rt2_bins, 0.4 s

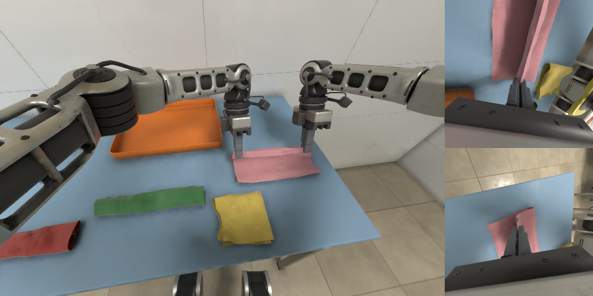R 464 -255 51, -43 -6 -90, -89 -13 44, 2. L 439 -47 52, -44 -7 -90, -89 -13 44, 2. Base. Head 0 49. Camera 118 0 443, 66 0 -75, 0 -100 0

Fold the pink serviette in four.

0 139 130 109 127 134 129 247 139 130 109 125 134 128 248 128 128 128 128 128
